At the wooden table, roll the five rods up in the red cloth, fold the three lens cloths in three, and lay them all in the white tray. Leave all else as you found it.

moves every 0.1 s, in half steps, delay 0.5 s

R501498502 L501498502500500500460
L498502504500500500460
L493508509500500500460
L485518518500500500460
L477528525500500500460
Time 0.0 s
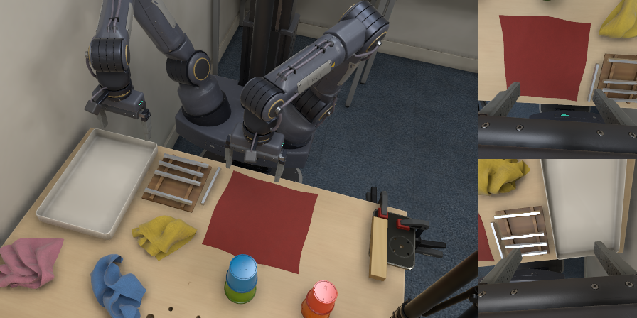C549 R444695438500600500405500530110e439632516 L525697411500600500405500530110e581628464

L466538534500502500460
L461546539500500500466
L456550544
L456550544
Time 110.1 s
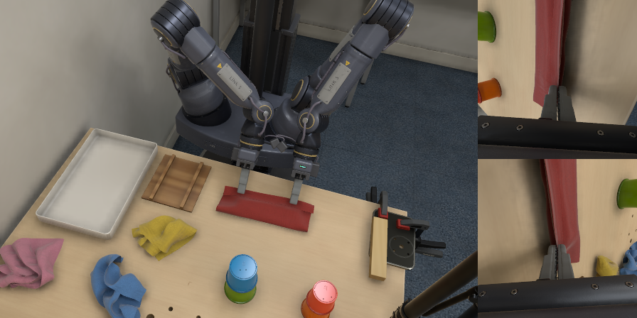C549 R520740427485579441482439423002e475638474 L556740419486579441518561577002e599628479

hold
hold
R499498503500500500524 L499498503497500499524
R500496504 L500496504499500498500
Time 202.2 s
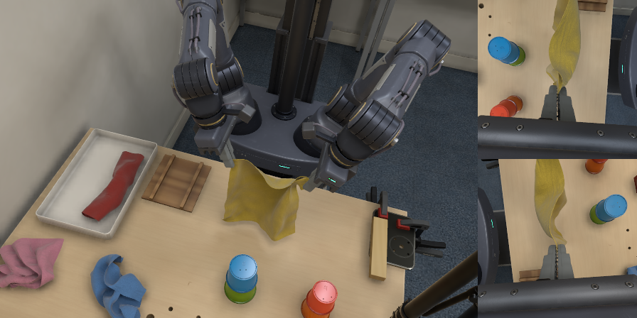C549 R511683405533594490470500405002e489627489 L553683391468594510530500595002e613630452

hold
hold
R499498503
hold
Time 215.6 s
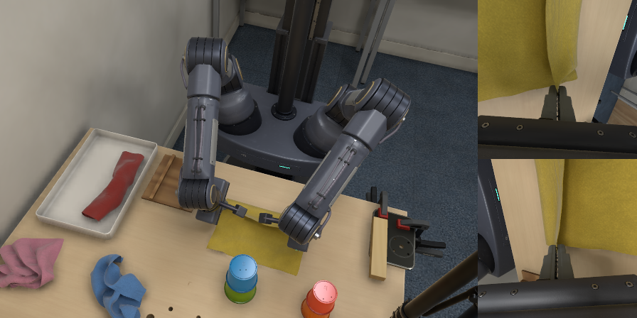C549 R508739413527584548475554420002e494651451 L563739397526583549524445580002e589652421

hold
hold
hold
R500496500500500500516 L500496500500500500516
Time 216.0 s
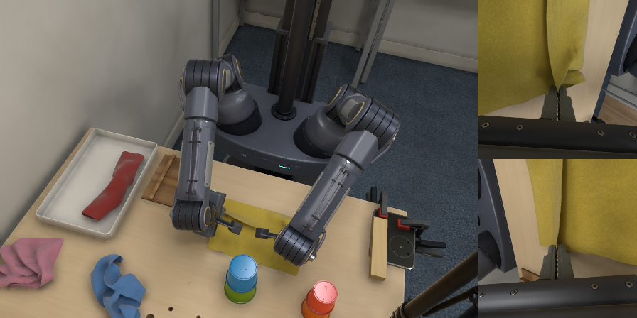C549 R507742411529577557477564426002e494659446 L562742395528577557523436574002e586659416

R499494498 L499494498
R498492497 L498492497
R498492497 L498492497
R499492498 L498492497
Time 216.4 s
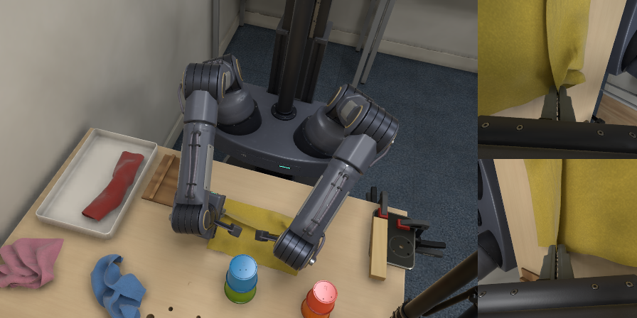C549 R507742411529576558477564427002e494659446 L562742395528576559523436573002e586659416

R499494498 L499492498
hold
L500498500
R501498502
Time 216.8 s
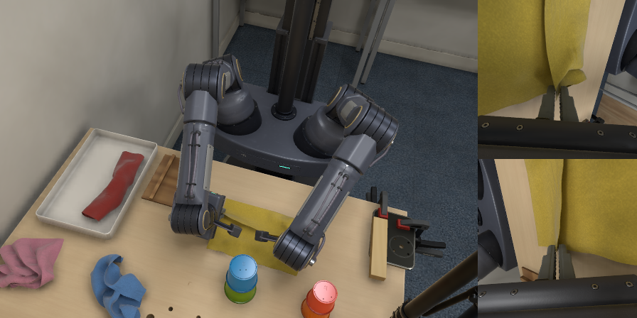C549 R507741410529576558477564427017e494659445 L562741394528576559523435573018e586659416

hold
R500498500500500500516 L501498502497500499516
R499496498498500501500 L500496500
R498492497495500503500 L498492497495498503500
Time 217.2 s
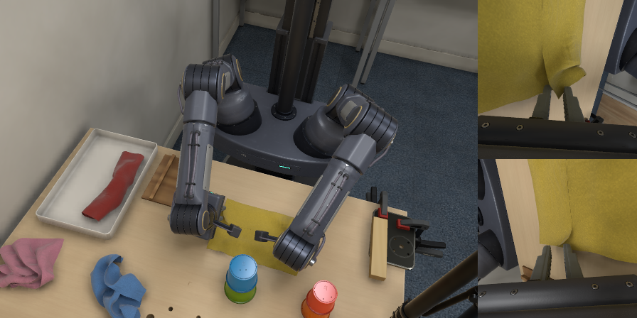C549 R507740409529576558477564427018e494659445 L562740393528576559523435573018e586659416

R497486495483498507500 L498486492485498506500
R497484490475498512500 L496482489474498511500
R495478484471498514500e520456534 L494476485469500514500
R493474481470498515500 L493474481470500515500
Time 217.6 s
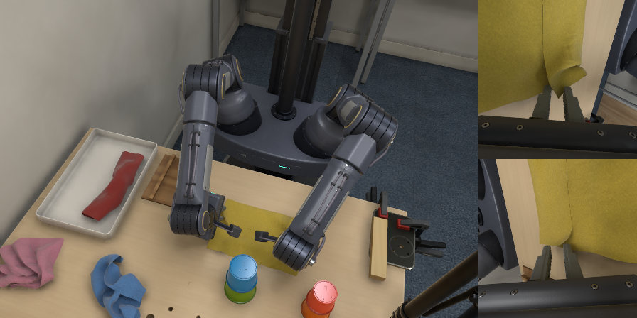C549 R507740409529576558477564427018e494659445 L562740393528577558523436573025e586659416

R495474475469498514500 L489474477469498514500
R495478473469498514500 L484478477469498514500
R498482469468498516500 L480482474467498515500
R501486467468498516500 L478488474467498515500
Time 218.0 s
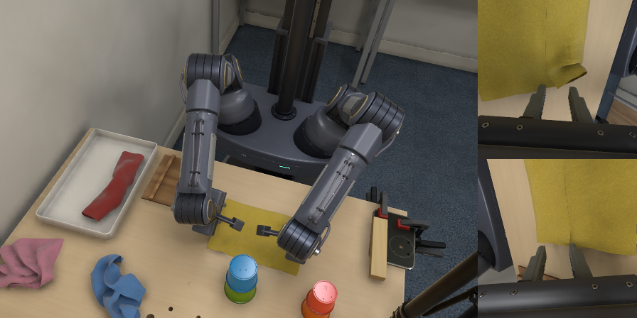C549 R506737407522586546473550418034e496652451 L561737391522586546526450582034e590652421

R505492465469498514500 L473494474469498514500
R504500467470498513500 L472500477471500514500
R505508469475498512500 L475506477475500512500
R507514473480500509500 L477514481480498509500
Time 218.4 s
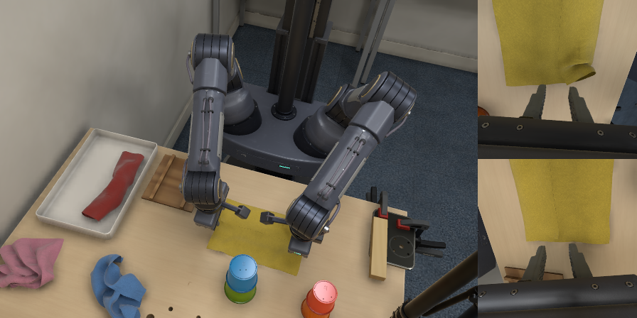C549 R505732400511597522470525408034e499644458 L557732384511597522529476593034e595644428

R504524479490500506500 L482522485489498504500
R503526485 L488526491
R502524492 L493522495
R502518496 L496520498
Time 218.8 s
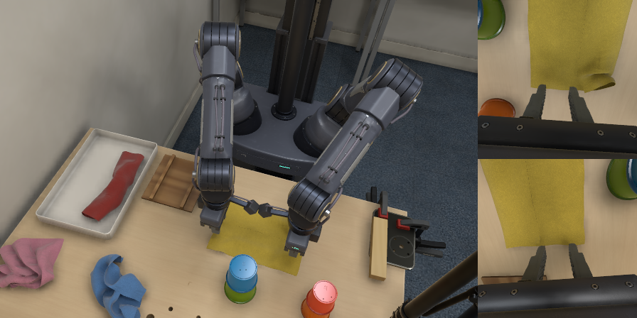C549 R506732394503600505470505405034e503641462 L552733380502600505530495595034e597641432

R502512499 L497512499
R500508500 L497508499
hold
hold
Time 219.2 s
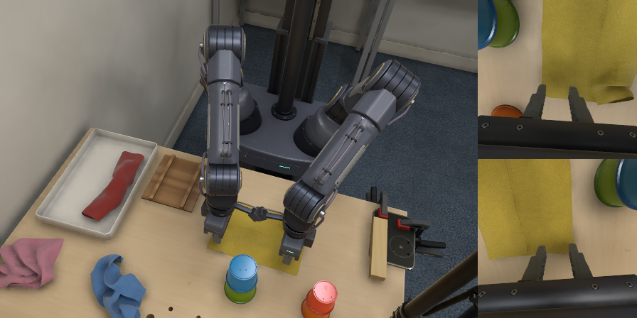C549 R507738390500600501470500405034e505643459 L549738377500600500529500596034e595642430

hold
R500500500 L501496509500500500494
R500504500 L499492519
R501508502 L498486532
